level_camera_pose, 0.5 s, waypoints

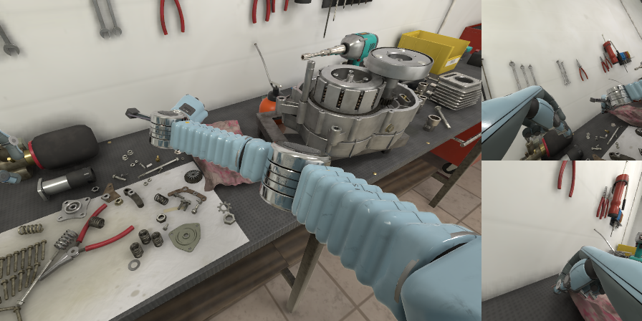R -176 405 651, -38 84 38, 40 -23 89, 0, tips 18 77 127, 19 90 126, 7 71 69, -10 64 58, -22 62 51. L -361 261 285, 29 83 48, 11 47 -88, 3, tips 17 -69 129, 16 -108 127, 7 -69 82, -10 -63 72, -20 -60 62. Head -19 41. Camera 1356, 0 66 75, 100 0 0
R456601413462584538540477589000t500500500i500500500m500500500r500500500l500500500 L410565321529583548511547412003t500500500i500500500m500500500r500500500l500500500 E500500

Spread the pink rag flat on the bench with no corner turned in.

R457606415458586530540488591000t500518492i502482493m500498498r499500500l501500501 Lt499500499i500501500l501500500
